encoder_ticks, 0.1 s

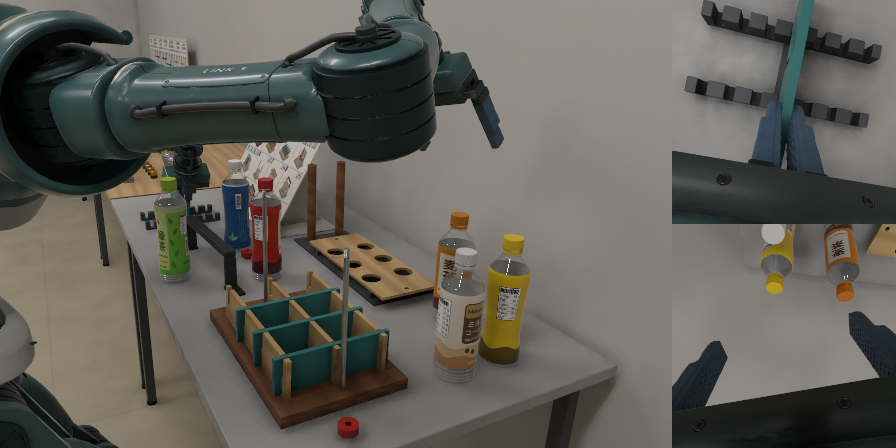R joints 108 74 -90 111 -109 84 -143, 503 -392 1117, 54 -19 -82, 5 98 -19, 110. L joints 83 37 -121 52 -107 59 100, 598 467 807, 17 47 -87, 94 -34 0, 7. Torso joints 404. Base. Camera -190 -791 1262, 70 63 -33, 67 -74 2
3275,2884,1021,3316,813,3008,420,110,2988,2472,677,2643,836,2725,3182,7,404,0,0,2048

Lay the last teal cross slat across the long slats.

3275,2884,1021,3316,813,3007,420,110,3024,2493,679,2683,832,2755,3183,0,404,0,0,2048
